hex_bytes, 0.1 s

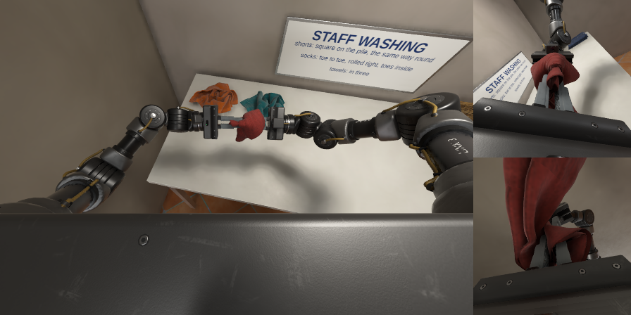R 40 507 393, -100 -5 0, -2 56 -83, 13. L 8 506 394, 100 5 1, -3 74 -67, 11. Base. Head 0 63. Camera 818, 0 89 45, 100 0 0

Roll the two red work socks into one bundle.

8028027A5800800800E04800800800800800800EFC800800800800800
